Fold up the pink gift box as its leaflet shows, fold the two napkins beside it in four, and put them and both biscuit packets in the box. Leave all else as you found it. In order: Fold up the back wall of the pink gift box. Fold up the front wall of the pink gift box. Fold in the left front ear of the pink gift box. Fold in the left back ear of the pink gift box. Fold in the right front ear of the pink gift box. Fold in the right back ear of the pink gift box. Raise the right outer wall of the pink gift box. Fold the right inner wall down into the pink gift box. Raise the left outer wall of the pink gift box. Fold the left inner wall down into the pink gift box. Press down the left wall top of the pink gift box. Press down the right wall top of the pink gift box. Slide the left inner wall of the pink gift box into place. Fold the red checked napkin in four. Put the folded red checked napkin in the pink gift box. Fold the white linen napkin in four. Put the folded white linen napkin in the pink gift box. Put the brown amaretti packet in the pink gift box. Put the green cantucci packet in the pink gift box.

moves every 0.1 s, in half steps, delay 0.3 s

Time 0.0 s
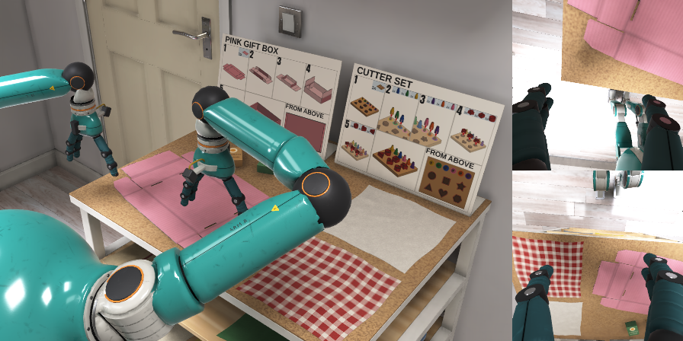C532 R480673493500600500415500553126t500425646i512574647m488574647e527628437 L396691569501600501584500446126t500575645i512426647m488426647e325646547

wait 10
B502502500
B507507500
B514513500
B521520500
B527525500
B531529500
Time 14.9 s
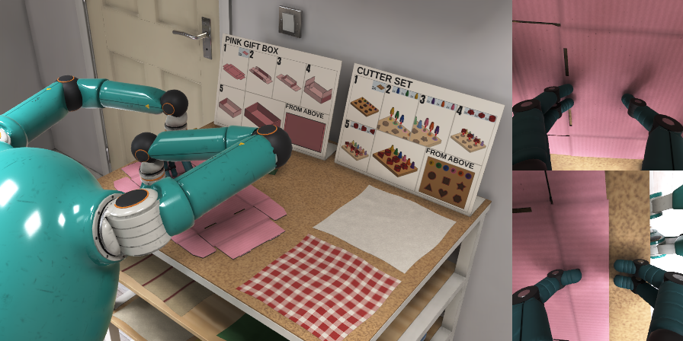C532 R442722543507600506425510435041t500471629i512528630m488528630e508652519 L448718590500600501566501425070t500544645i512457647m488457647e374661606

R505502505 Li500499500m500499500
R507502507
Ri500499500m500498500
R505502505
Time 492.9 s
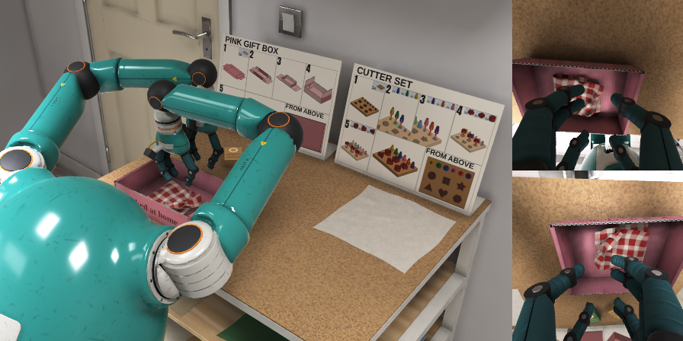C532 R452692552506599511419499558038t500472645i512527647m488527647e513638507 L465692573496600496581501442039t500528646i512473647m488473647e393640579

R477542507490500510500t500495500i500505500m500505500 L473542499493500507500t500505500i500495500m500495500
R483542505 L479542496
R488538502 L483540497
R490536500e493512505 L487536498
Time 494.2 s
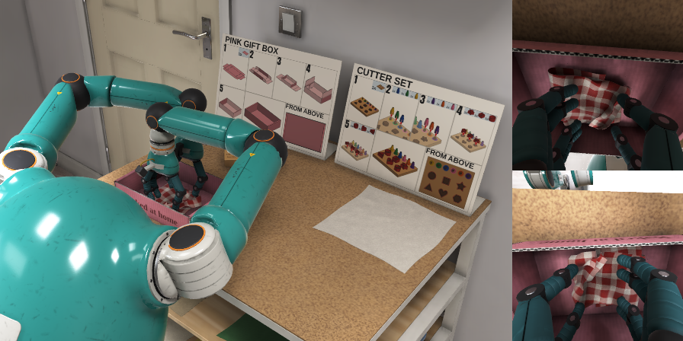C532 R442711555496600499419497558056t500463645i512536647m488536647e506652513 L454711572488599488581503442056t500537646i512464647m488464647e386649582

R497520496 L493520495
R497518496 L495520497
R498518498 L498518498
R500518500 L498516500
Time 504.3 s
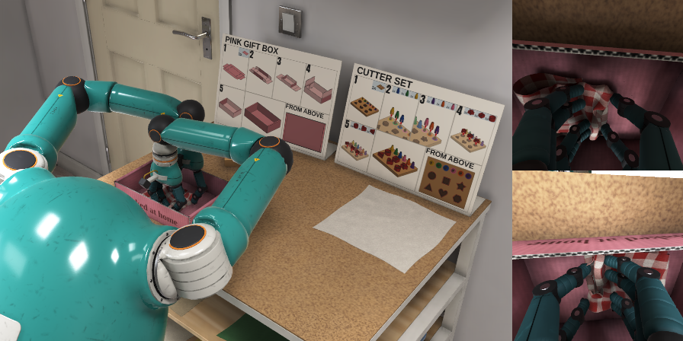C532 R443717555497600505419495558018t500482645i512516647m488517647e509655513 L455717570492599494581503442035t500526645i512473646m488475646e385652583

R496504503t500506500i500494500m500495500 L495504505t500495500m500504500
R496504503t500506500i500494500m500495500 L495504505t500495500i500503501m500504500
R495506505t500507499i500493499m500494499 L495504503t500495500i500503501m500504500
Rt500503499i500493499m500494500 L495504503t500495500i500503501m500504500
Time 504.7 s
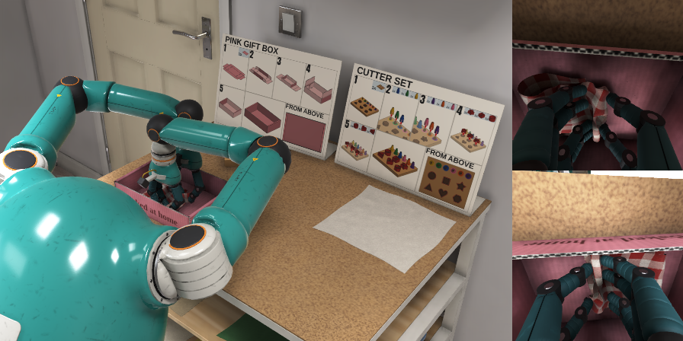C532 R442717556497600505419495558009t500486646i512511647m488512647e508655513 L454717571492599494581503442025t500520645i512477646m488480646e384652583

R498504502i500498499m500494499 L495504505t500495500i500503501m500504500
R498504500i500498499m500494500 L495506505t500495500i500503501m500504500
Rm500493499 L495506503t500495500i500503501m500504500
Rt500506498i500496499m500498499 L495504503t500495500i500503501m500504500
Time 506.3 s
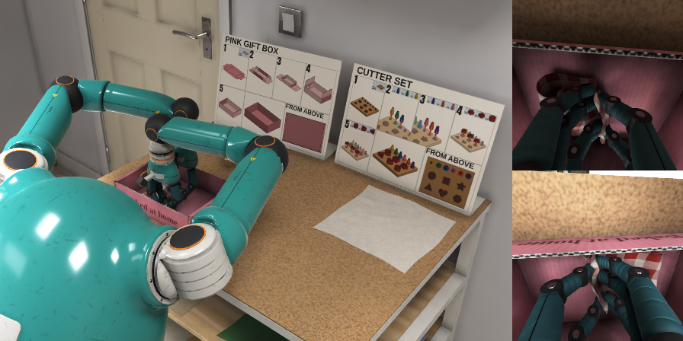C532 R441717557497600505419495558000t500489646i512506646m488503646e506656514 L451717572492599494581503442000t500508646i512489646m488494648e381652583

Li500511496
Lm500514494
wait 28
R500498500 L500498502
R498490500 L498490502
R496482501 L496482503
R496478503 L496478503
R495474503t500515493 L495474505
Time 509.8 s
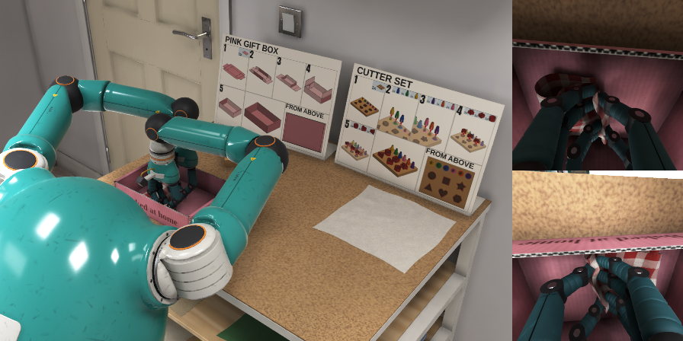C532 R442717557497600505419495558000t500490645i512505646m488503646e506655514 L451716573492599493581503442000t500507646i512490646m488492647e381652583

R493472505 L493472507
R489470508 L489470508
R487470509 L488470511
R486470511 L488470511
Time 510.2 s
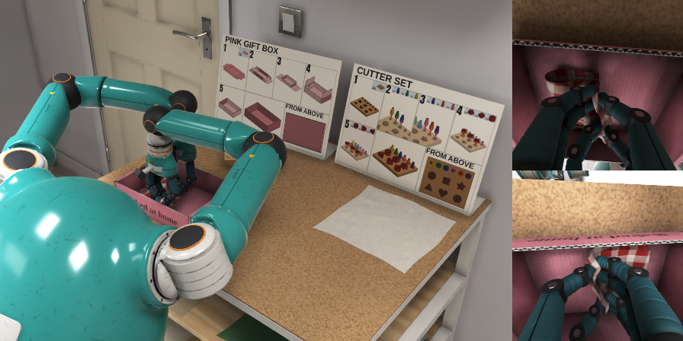C532 R440712557497600505419495558000t500491645i512505646m488503646e505653514 L450711573492599493581503442000t500507646i512490646m488493647e380650583

R484472511 L486472511
R486476511 L486478511
R487482509 L488482511
R489486508 L487484509
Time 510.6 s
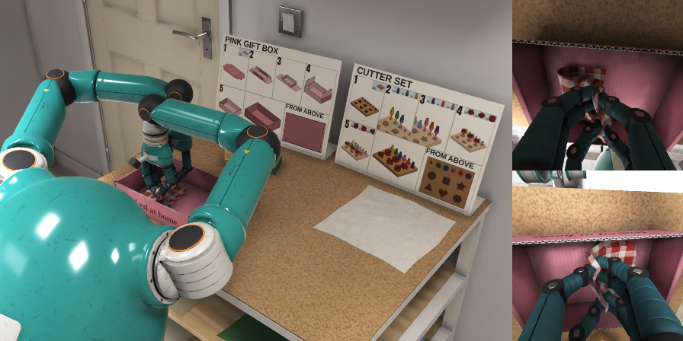C532 R438705560497600505419495558000t500491645i512505646m488503646e502650515 L447705575492599494581503442000t500507646i512490646m488493647e377647582

R491488508 L489488508
R495494503
L500498502
hold
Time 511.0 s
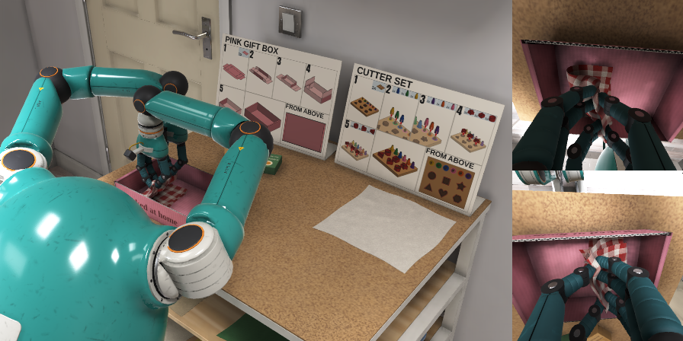C532 R435701562497600505419495558000t500491645i512505646m488503646e498648515 L444701577492599493581503442000t500507646i512490646m488493647e374645582

L500500500
hold
R498500500
R496496503 L498496502
R495492503 L495492505
R493490504 L493490505
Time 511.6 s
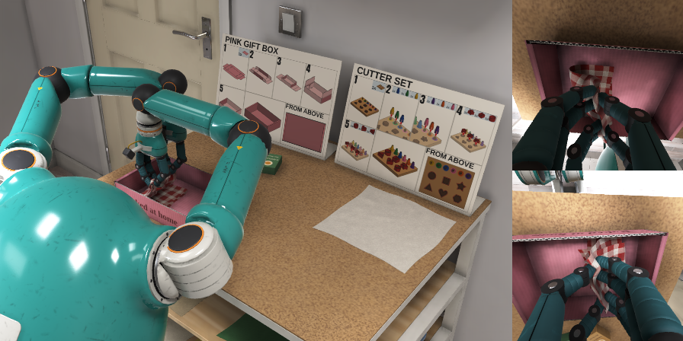C532 R435701562497600505419495558000t500491645i512505646m488503646e497648516 L444700578492599493581503442000t500507646i512490646m488493647e374645582

R493488505 L491490506
R491488508 L491488506
R489486508 L489488508
R487486509 L487488509
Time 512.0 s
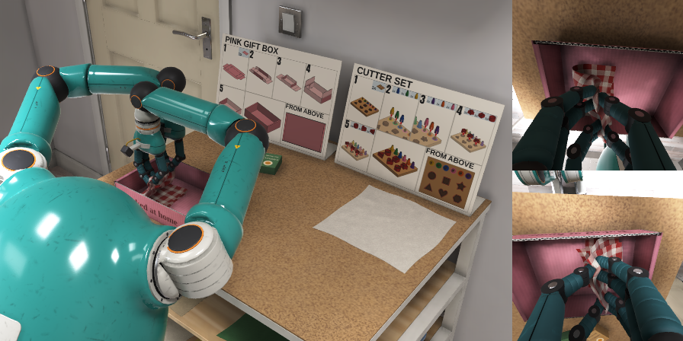C532 R433699563497600505419495558000t500491645i512505646m488503646e496647516 L443699578492599493581503442000t500507646i512490646m488493647e373644581

R485486509 L486486511
R484488511e476488503 L484486511
R480488514e474488501 L482488514
R479488516e468488502 L479490516
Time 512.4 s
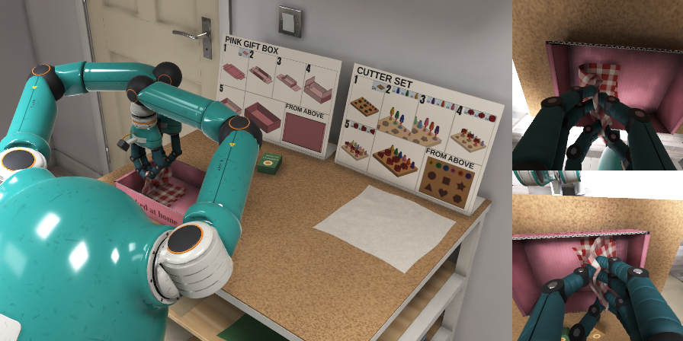C532 R431696564497600505419495558000t500491645i512505646m488503646e492646516 L440696580492599494581503442000t500507646i512490646m488493647e371643581

R477490517e466494503 L477490517
R477490517 L479490516
R480494514 L480494514e483492495
R486498511 L486500511
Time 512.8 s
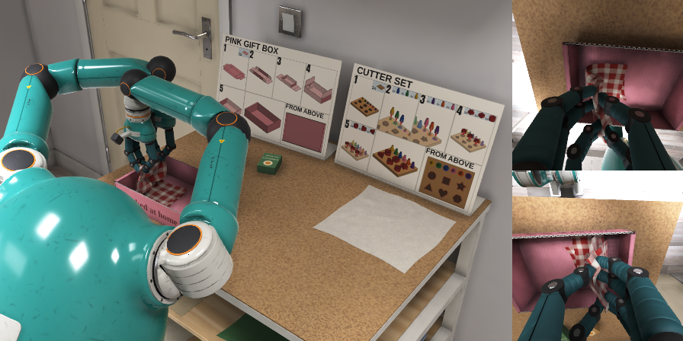C532 R427693568497600505419495558000t500491645i512505646m488503646e486643517 L436693583492599493581503442000t500507646i512490646m488493647e367643580

R493504505 L491504506
R496512503 L495512503
R496516503 L498516502
R498518500 L498518500
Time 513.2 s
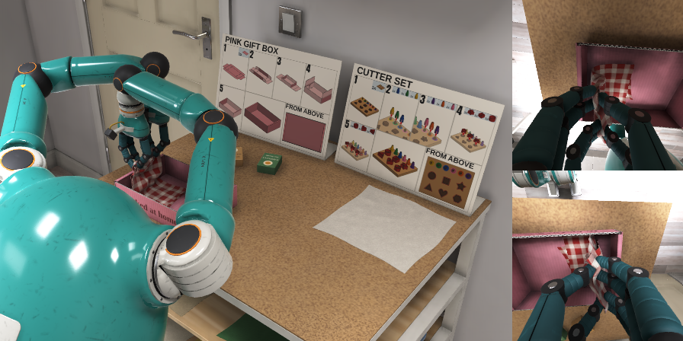C532 R423693570497600505419495558000t500491645i512505646m488503646e480643517 L432692586492599493581503442000t500507646i512490646m488493647e363641579

R500518500 L498518500
R500518500 L500518500
R500516500 L500516500
R500510500 L500510500
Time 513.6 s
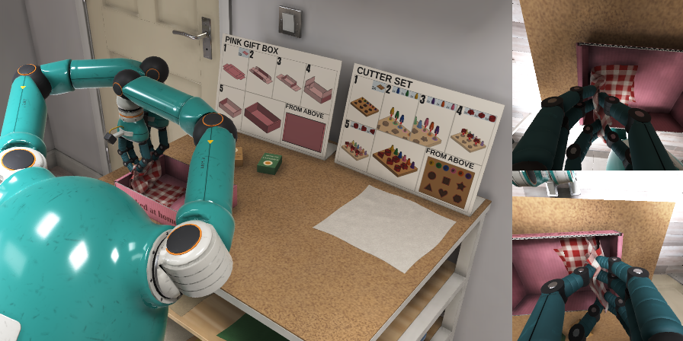C532 R422696571497600505419495558000t500491645i512505646m488503646e479645518 L432696586492599494581503442000t500507646i512490646m488493647e362643580

hold
hold
hold
hold
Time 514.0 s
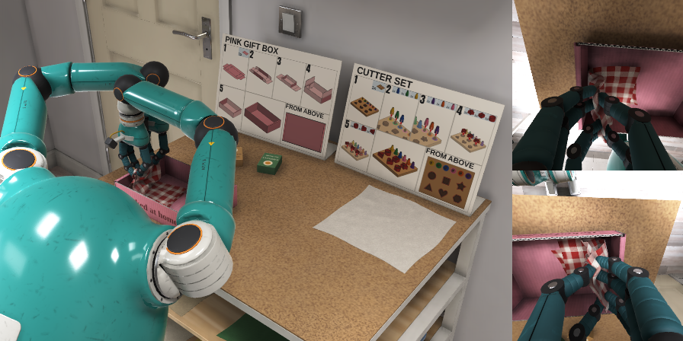C532 R422699571497600505419495558000t500491645i512505646m488503646e480646518 L432699586492599494581503442000t500507646i512491646m488492647e362644580

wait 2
R504502497500500498500 L504502499
R507504496 L507504496
R509504494500502498500 L511506494
R511506494498502498500 L511506494
R511508492498500498500 L511506492500500498500
R511508492497498496500 L513508491
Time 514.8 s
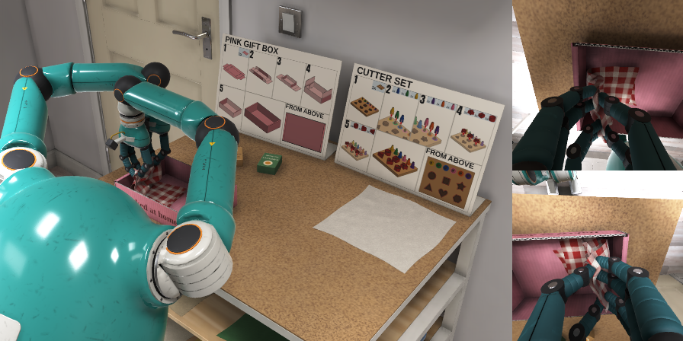C532 R423699570498600505419496558000t500491645i512505646m488503646e480646518 L433699586492599494581503442000t500507646i512491646m488492647e363644580

R513510491 L515510491
R515514491 L515512491
R516516491 L516516491
R515518491 L516520491
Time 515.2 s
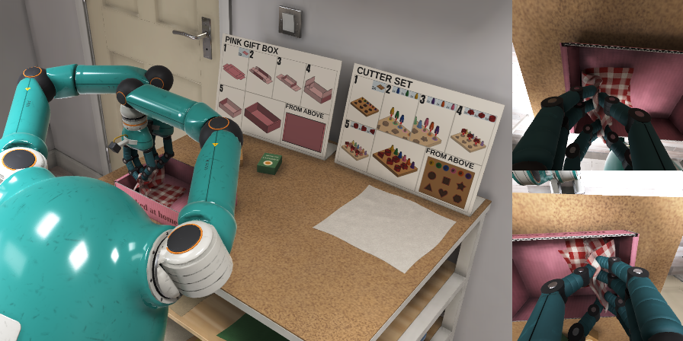C532 R426701568500600503419498558000t500491645i512505646m488503646e482647518 L435701584493600493581502442000t500507646i512491646m488492647e365645580

R513522491 L515522493
R511522494 L511522494
R511524494 L509524494
R509524494 L509524496
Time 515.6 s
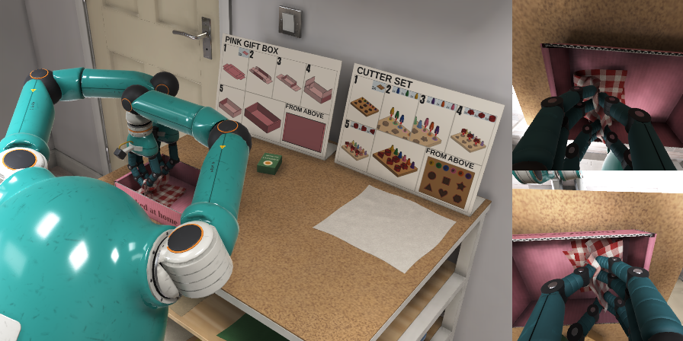C532 R429705567500600503419498558000t500491645i512505646m488503646e487649518 L439704582493600493581502442000t500507646i512491646m488492647e368646581

R505522497 L507524496
R504520499 L504522499
R500520500 L500520500e500502500
R498518500e500506500 L498518500
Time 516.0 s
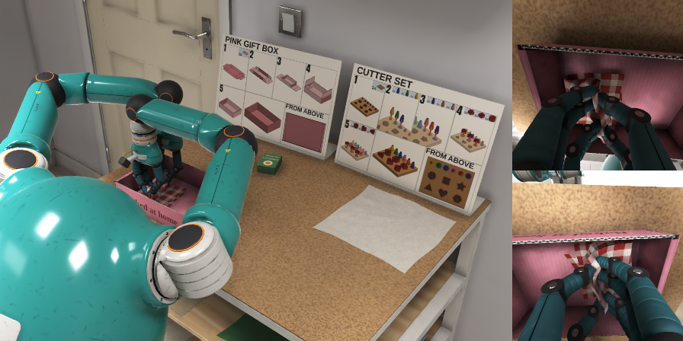C532 R431710565500600503419498558000t500491645i512505646m488503646e490652518 L441710581493599493581502442000t500507646i512491646m488493647e370649582

R498516500e498502500 L498514500
R496512503 L496514503
R496512503 L495512503
R496510503 L496510503
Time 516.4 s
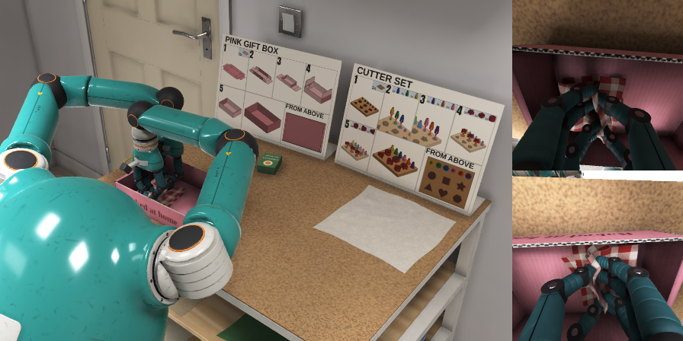C532 R431714565500600503419499558000t500491645i512505646m488503646e490654518 L441714581493600493581502442000t500507646i512491646m488492647e371650582

L498508502
R498504500
hold
hold
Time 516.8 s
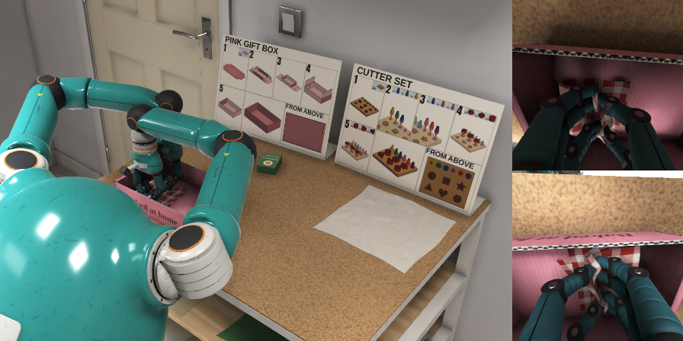C532 R430716566500600503419498558000t500491645i512505646m488503646e490655518 L440716581493600493581502442000t500507646i512490646m488493647e370651582

hold
hold
hold
R502500500t500513494i500490496m500491496 Lt500485492i500510496m500513494
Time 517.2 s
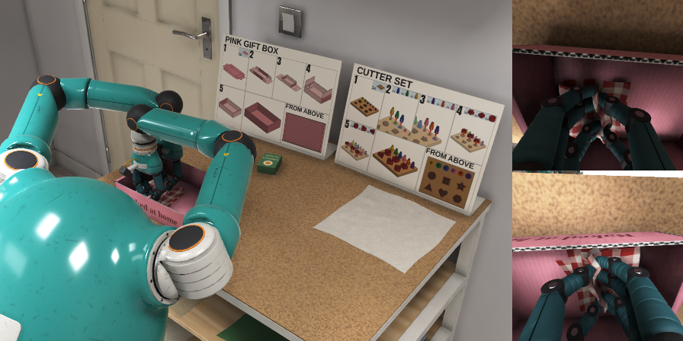C532 R430716566500600503419498558000t500491645i512505646m488503646e489655518 L440716582493600493581502442000t500507646i512490646m488493647e370651582

R504500497t500508497i500496498m500497498 L502502500t500492495i500506498m500507496
R504500497t500499500i500505500m500506500 L504502497t500503499i500499500m500498499
R504500497t500495500i500508500m500509500 L505502497t500507500i500497501m500495500
R505500497t500492501i500509500m500510501 L505500497t500509500i500494501m500492500
R505500497t500492500i500507500m500508501 L505500497t500508500i500494500m500493500
R505500497t500494500i500506500m500507500 L505500495t500506500i500492500m500494500
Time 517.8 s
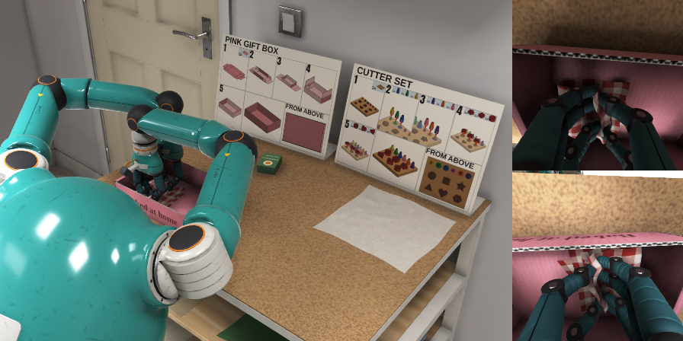C532 R431716566500600503419498558000t500491645i512508646m488506646e490655518 L441716581493600493581502442000t500508645i512490646m488492646e370651582

R504500497m500504500 Li500496500
R504502497t500496500i500505500m500505500 L504500497t500504500i500496500m500495500
R504502497 L505500497
R505500497t500496500i500505500m500505500 L505500497t500504500i500496500m500495500
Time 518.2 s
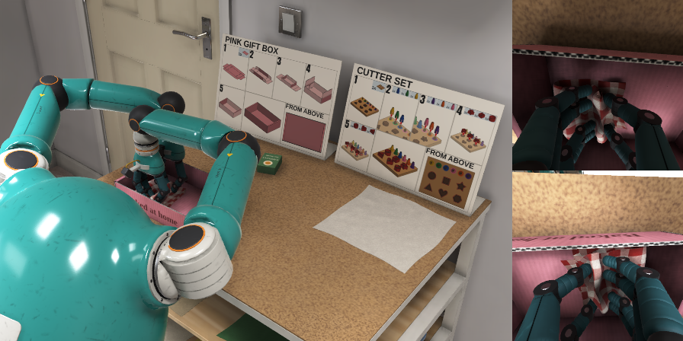C532 R432716565500600503419498558016t500483645i512516646m488516646e491655518 L442716580493600493581502442017t500518645i512483646m488484646e371651583

R505500497 L504500497
R504500497t500495500i500504500m500505500 L504500497t500505500i500495500m500495500
R504500497 L504500497
R505500497t500493500i500505500m500505500 L505500497t500505500i500495500m500495500
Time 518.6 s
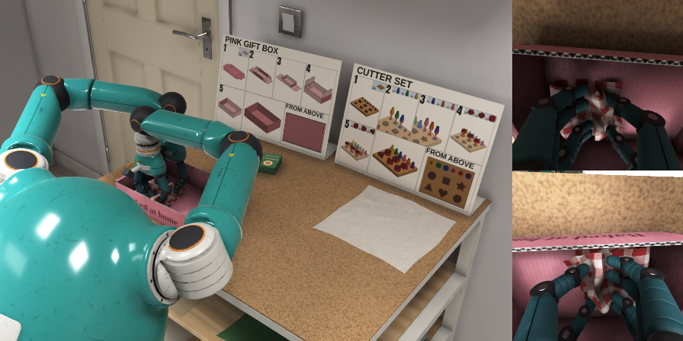C532 R433716564500600503419498558025t500479645i512521646m488520646e493655518 L443716580493600493581502442025t500522645i512480646m488480646e372651583

R505500497 L505500497
R504500497t500495500i500505500m500505500 L504500497t500504500i500496500m500495500
R504502497 L504500497i500497500
R504502497 L504500497
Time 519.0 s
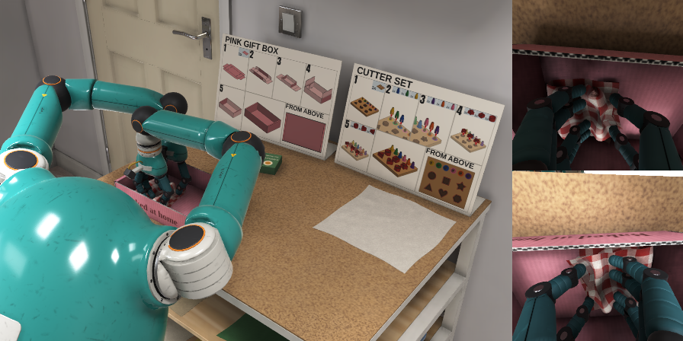C532 R434716564500600503419498558035t500473645i512525646m488525646e494655517 L444716579493600493581502442035t500527645i512475646m488475646e373651583

hold
R500502500
hold
hold
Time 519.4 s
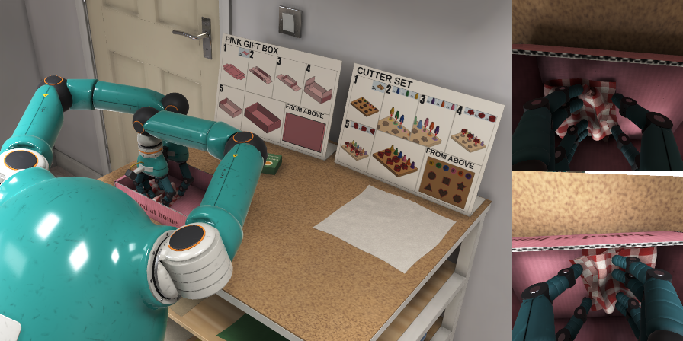C532 R435717563500600503419498558042t500470645i512529646m488529646e495655517 L445716579493600493581502442042t500530645i512471646m488471646e374652583

hold
R500486500 L500486500
R502472500i500501501m500500501 L502472500
R502464500 L502464500
R502462498 L504464497
R505460497i500499500 L506460499
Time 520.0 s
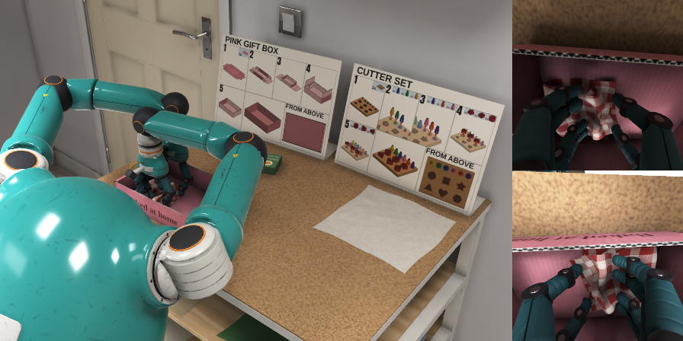C532 R435716563500600503419498558042t500470645i512529646m488529646e495655517 L445715579493600493581502442042t500530645i512471646m488471646e374651583

R509456496 L508454500
R513452493 L513452504
R518454490 L517456505
R522468489500494500500e520478490 L517468505500492500500
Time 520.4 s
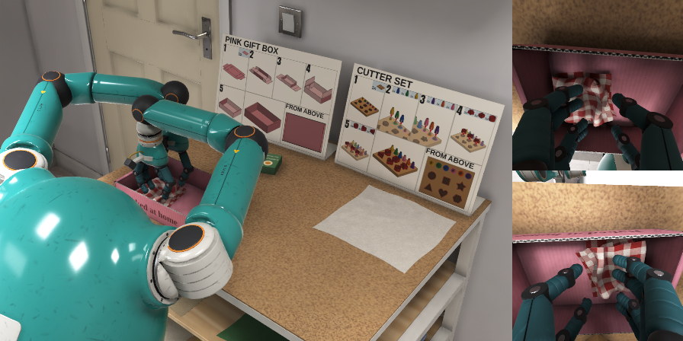C532 R435708562500600503419498558043t500470645i512530647m488529647e496651516 L445707578493600493581502442042t500530645i512471646m488471646e374648582

R529480490500486500500e524482489 L519480504500484500500
R536488489498478500500 L522490506500478502500
R547492489498474500500 L522494508502474502500e520494498
R559490490500470500500 L524490507504470499500e520486496
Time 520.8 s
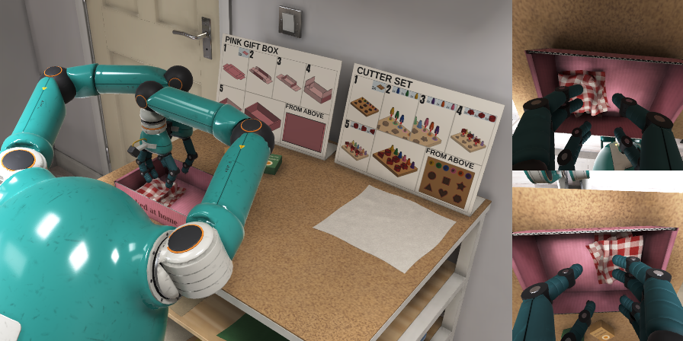C532 R439698561500600504418498557042t500470645i512529647m488529647e499646515 L449698579493600493583502444042t500530645i512471646m488471646e378644582

R567492491500468500500 L526492507504468499500
R576494491498466498500 L528494509502466500500
R584492493498464498500 L531494510502466500500
R587496495498466500500 L528498509502466500500
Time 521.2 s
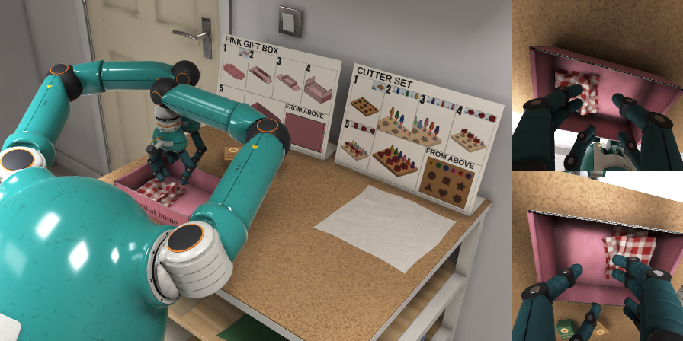C532 R449696559500600503408498540042t500470645i512529647m488529647e509644511 L453695581494600493592503461042t500530645i512471646m488471646e382643581

R589496496500464500500 L530498508504464499500
R589498496500462498500 L533496510504462501500
R587498495500462498500i500499499m500499499e544500465 L533498510504462501500t500499500m500501500
R581500496500464498500t500501500 L530500508504464499500
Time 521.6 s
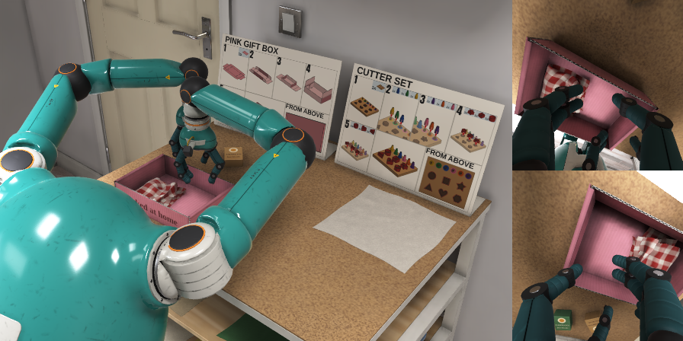C532 R467694557499600502401499515042t500470645i512529647m488529647e521647504 L460695582496600493599503485042t500530645i512471646m488471646e387642581

R573500500500464500500t500500501 L530502508504464499500
R571504500498464500500t500503500i500497500m500497500 L530504508502464500500t500496499i500503499m500503499
R571504500498464498500t500502500i500499500m500499500 L530502508502464500500t500499500i500500501m500500501
R567504501500466498500t500504499i500498500m500497500 L528502509504466499500t500497500i500502500m500502500
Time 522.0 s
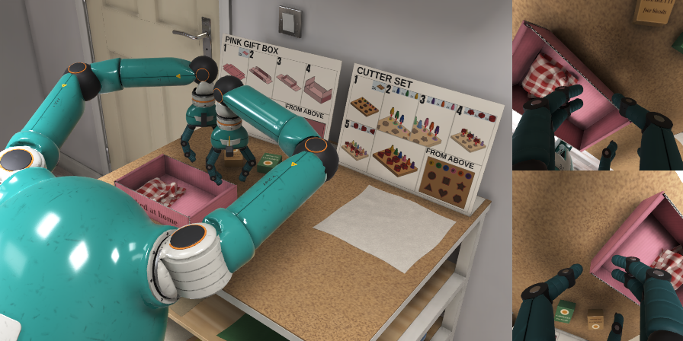C532 R486694556499600502401500487041t500470645i512528646m488528646e531648497 L467694585497600495599503514041t500529645i512471646m488471646e394641579

R564504502500468498500t500501500i500501500m500500501 L526504507504468499500t500501500m500501500
R559504500500468498500i500500501 L524506507502470500500t500501500m500501500
R555504501500470500500m500501500 L524506505502472500500t500500501
R552506504500474500500 L524504505504474499500
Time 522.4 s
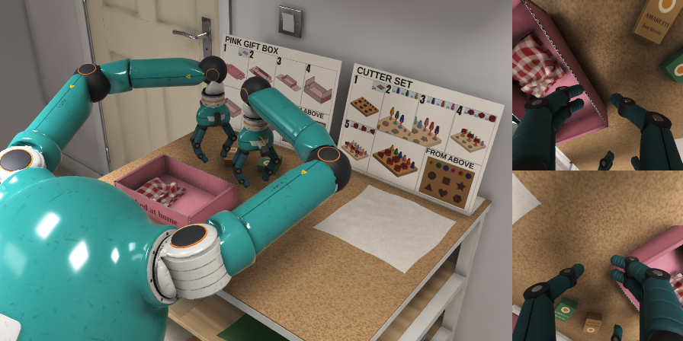C532 R501695557499600501408499461037t500472645i512526646m488526646e536650491 L473695586499600496592503540038t500527645i512472647m488472647e400642578

R547506503500476500500i500499500m500499500 L521504504502476500500t500499500
R544506504500476498500t500501500e506498491 L519506504502478500500i500501500m500501500
R542506504500478498500e505498493 L517506505502478500500
R537504503500480500500e505500495 L515506505502480500500e517494493
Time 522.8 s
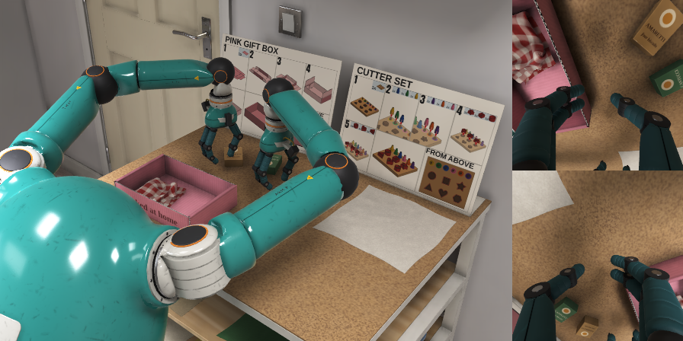C532 R513696557499600500419499442037t500472645i512527647m488526647e539651488 L478696588500600497581502559037t500527646i512473646m488473647e405642577

R533504504500482500500i500499500m500499500 L515506503502482500500e517494493
R531506504500484500500 L515504503502484500500m500501500
R529508504500484500500 L513506504502484500500
R527506503500484498500 L513506504500484500500
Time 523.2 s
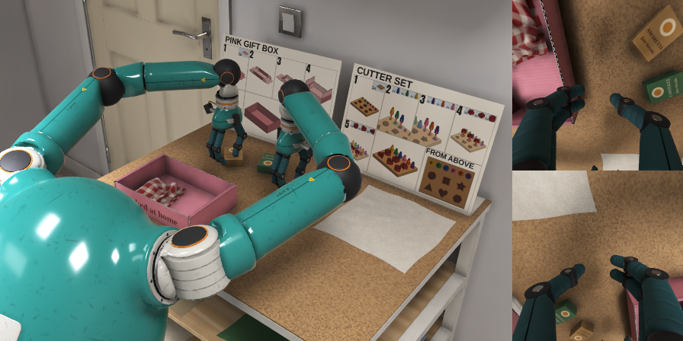C532 R522697558499600500430499429036t500473645i512526647m488526647e541652487 L482697589500600498570501571036t500527645i512474646m488474647e409642575

R523504504500486498500 L511504502500486500500
R515504501 L507504503
L502502502
L500500500
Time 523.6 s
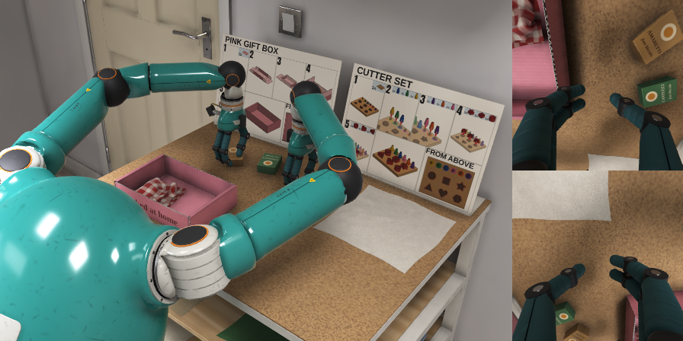C532 R529698559500600499439499421035t500473645i512525647m488525647e541652486 L485698590500600499561500580035t500527645i512474646m488475647e412643574

hold
hold
B501496499
B503490498
R504500499 B505482496
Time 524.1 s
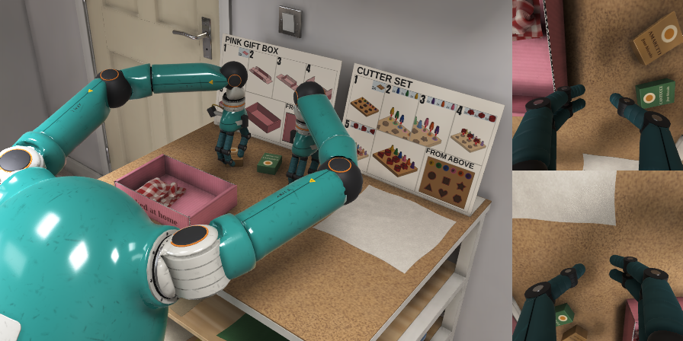C532 R531699559500600499442499419035t500473645i512525647m488525647e541652486 L486699590500600499558500581035t500527645i512474646m488475647e413643573

B507476495
B509471494
B510468494
B510467493
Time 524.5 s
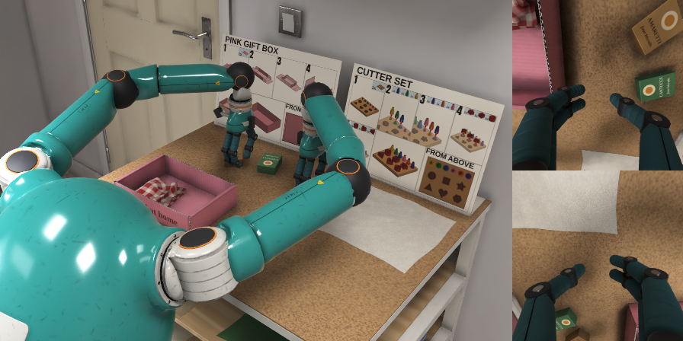C532 R537698557500600499441500419035t500473645i512525647m488525647e545652484 L492698588501600499559500581035t500527645i512474646m488475647e417643572

B510467493
B510469494
B508474495
B506479496
